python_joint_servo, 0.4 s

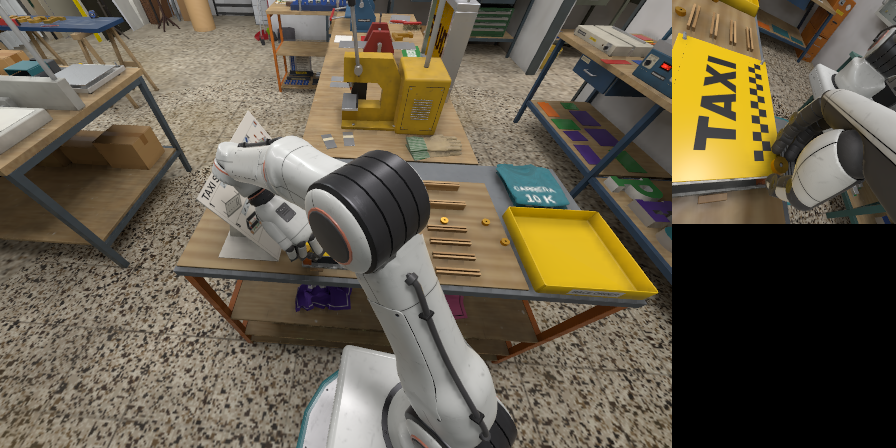R joints -53 32 86 -53 121 128, 404 341 96, 5 -4 -100, -39 -92 1, 29, tips 21 41 177, 34 91 178, 9 92 178, -14 58 92, -30 56 83. Torso joints 507. Base. Head 11 51. Camera 16 174 708, 62 12 -78, 20 -98 0
arm.servo_j([-0.923, 0.562, 1.507, -0.921, 2.108, 2.232])
arm.gripper.move(0.029)
arm.move_thumb(0.021, 0.041, 0.177)
arm.move_index(0.034, 0.091, 0.178)
arm.move_middle(0.009, 0.092, 0.178)
arm.move_ring(-0.014, 0.058, 0.092)
arm.move_little(-0.030, 0.056, 0.083)
torso.move(0.507)
base.move(0.000, 0.000, 0.000)
head.move(0.200, 0.887)

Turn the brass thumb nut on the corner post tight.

arm.servo_j([-1.016, 0.465, 1.665, -1.037, 1.902, 2.020])
arm.move_index(0.034, 0.092, 0.178)
arm.move_ring(-0.014, 0.057, 0.093)
arm.move_little(-0.030, 0.055, 0.084)
base.move(0.000, 0.000, 0.001)
